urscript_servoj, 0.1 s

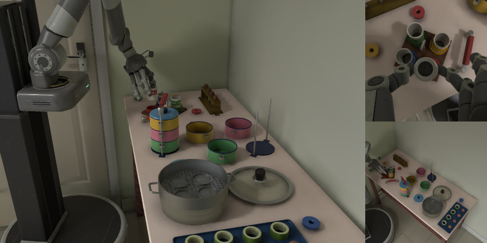R joints -6 29 55 135 114 -59 61, 404 281 122, 50 -9 -86, -19 -98 -1, 40, tips 0 -34 175, 30 95 177, 0 30 178, -30 95 177. Torso joints 732. Base. Camera 700 -1322 707, -8 90 -43, 100 9 -1
servoj([-0.1117, 0.5014, 0.9515, 2.3634, 1.9814, -1.0351, 1.0662])
rq_move(187)
set_thumb([0.000, -0.034, 0.175])
set_index([0.030, 0.095, 0.177])
set_middle([0.000, 0.030, 0.178])
set_ring([-0.030, 0.095, 0.177])
set_torso([0.732])
set_base([0.000, 0.000, 0.0000])

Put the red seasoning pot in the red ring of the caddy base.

servoj([-0.1043, 0.5477, 0.9225, 2.3891, 1.9077, -1.0373, 1.1376])
rq_move(212)
set_thumb([0.000, -0.022, 0.173])
set_middle([0.000, 0.013, 0.173])
set_base([0.000, 0.000, 0.0001])
